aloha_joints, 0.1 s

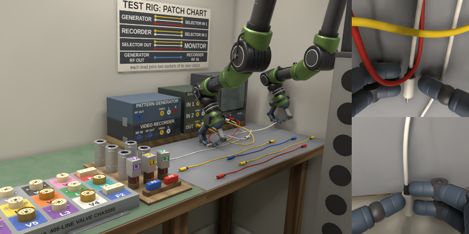R joints 22 5 72 -18 -110 -24, 391 -389 34, 6 -6 -100, 100 4 6, 4, tips 0 -14 126, 12 7 129, -12 9 129. L joints -19 10 60 11 -106 24, 410 96 -1, 5 7 -100, -100 -6 -5, 17, tips 0 16 127, 12 -18 130, -12 -17 131. Torso joints 758. Base. Camera -470 1099 413, 72 -66 -21, -67 -74 3
[-0.337, 0.181, 1.039, 0.195, -1.843, 0.420, 0.13, 0.000, 0.016, 0.127, 0.012, -0.018, 0.130, -0.012, -0.017, 0.131, 0.389, 0.093, 1.263, -0.319, -1.918, -0.425, 0.03, 0.000, -0.014, 0.126, 0.012, 0.007, 0.129, -0.012, 0.009, 0.129, 0.758, 0.000, 0.000, 0.000]

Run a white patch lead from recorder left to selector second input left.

[-0.340, 0.191, 1.007, 0.194, -1.816, 0.420, 0.17, 0.000, 0.021, 0.132, 0.012, -0.017, 0.131, -0.012, -0.017, 0.131, 0.388, 0.095, 1.262, -0.319, -1.921, -0.425, 0.00, 0.000, -0.005, 0.122, 0.012, -0.001, 0.125, -0.012, 0.001, 0.125, 0.757, 0.000, 0.000, 0.000]
